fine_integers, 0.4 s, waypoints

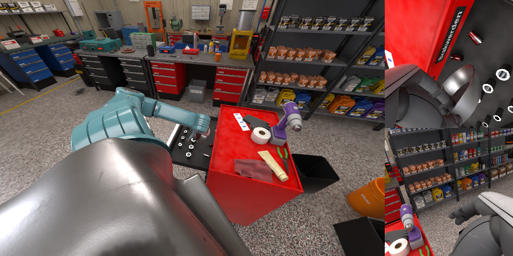R 486 -89 410, 5 77 -64, 100 -4 3, 96, tips 15 -12 123, 21 106 124, 4 106 125. L 340 515 92, -8 83 -55, -77 30 56, 0, tips 16 -40 123, 20 -52 124, 5 -56 125. Camera 57 71 622, 36 62 -70, 86 -50 0
48566,-8865,40999,-17392,-16856,-8445,9600,1501,-1199,12308,2122,10561,12426,404,10631,12533,33972,51474,9189,-11159,22355,12567,0,1561,-4026,12324,2023,-5237,12390,482,-5564,12453

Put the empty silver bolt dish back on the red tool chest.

48614,-8941,40922,-17398,-16855,-8443,9600,1500,-1198,12309,2123,10560,12426,403,10630,12534,35375,49274,12321,-14213,21968,7956,0,1748,-5478,11730,1965,-4276,11909,464,-4847,12086
